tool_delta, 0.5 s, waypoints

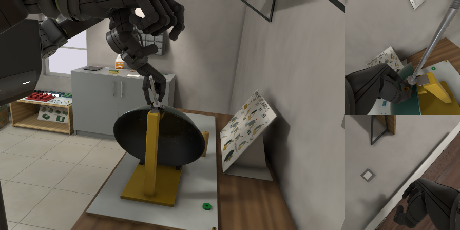R -6 30 355, 63 77 -10, 76 -64 -12, 10, tips 14 23 90, 14 56 92, 5 36 62, -9 34 55, -18 33 50. L -39 222 746, -1 100 -1, -97 -1 -25, 6, tips 13 -26 105, 13 -51 106, 5 -38 53, -8 -34 47, -18 -35 43. Base. Camera 538, 3 33 94, 100 -8 0

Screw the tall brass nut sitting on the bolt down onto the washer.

R499500500500500500500t500500500i500500500m500500499r500500500l500500499 L501501499501500439499t500499500i499499500m500502507r500501506l500501505 B500500500
